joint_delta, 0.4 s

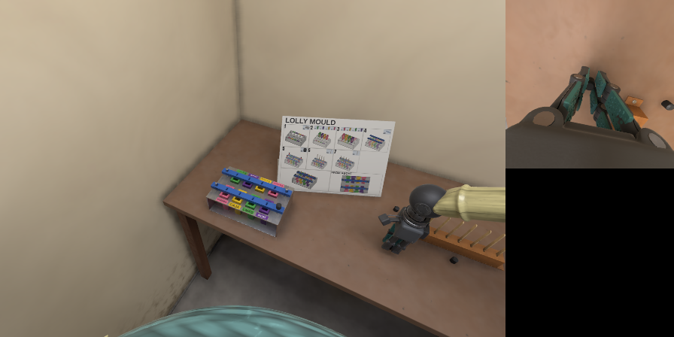R joints 111 43 37 113 91 49 -22, 650 -251 49, 0 1 -100, 100 -9 0, 14. Torso joints 728. Base. Camera 126 28 780, 66 26 -71, 37 -93 0

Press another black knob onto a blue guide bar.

R515426547503547526552494 B500500500
